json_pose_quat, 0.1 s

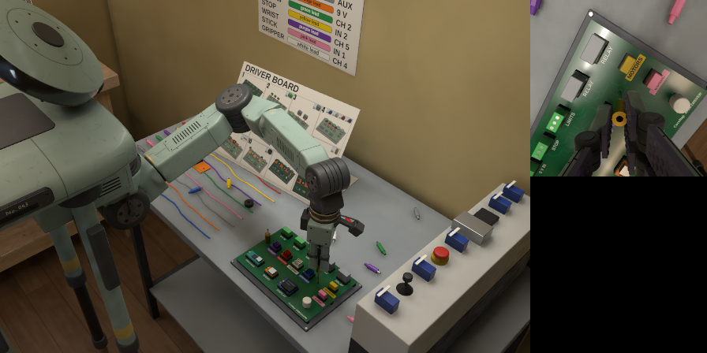R 491 -407 99, 0 0 -100, -87 -50 0, 10. Base. Camera -127 -913 995, 51 58 -63, 74 -67 0
{"arm": {"position": [0.491, -0.407, 0.099], "rotation": [0.000, 0.865, -0.502, 0.001], "gripper": 0.010}, "base": [0.000, 0.000, 0.000]}

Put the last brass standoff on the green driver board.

{"arm": {"position": [0.491, -0.407, 0.090], "gripper": 0.000}}
